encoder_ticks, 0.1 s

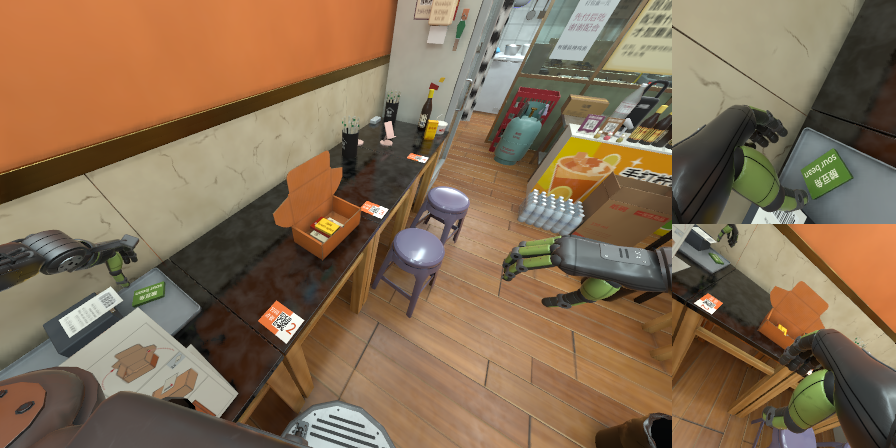R joints 63 89 -57 120 127 -54 -45, 374 -259 301, 11 24 -96, 39 88 27, 56, tips 15 12 125, 21 82 125, 4 82 125, -12 83 121, -28 85 109. L joints 66 105 -94 98 55 -37 53, 312 658 125, -7 8 -99, -78 -62 0, 71, tips 15 -4 124, 21 -90 125, 4 -90 126, -13 -90 122, -27 -88 109. Torso joints 434. Base. Camera 100 20 647, 70 17 -70, 23 -97 0
2761,3065,1404,3412,3494,1434,1532,56,15,12,125,21,82,125,4,82,125,-12,83,121,-28,85,109,2802,3248,974,3162,2673,1623,2656,71,15,-4,124,21,-90,125,4,-90,126,-13,-90,122,-27,-88,109,434,0,0,2048

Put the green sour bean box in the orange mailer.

2761,3064,1404,3412,3493,1434,1532,56,15,12,125,21,82,125,4,82,125,-12,83,121,-27,85,109,2800,3243,966,3159,2662,1630,2668,71,15,-3,124,21,-89,125,4,-89,126,-13,-90,122,-27,-91,109,434,0,0,2048
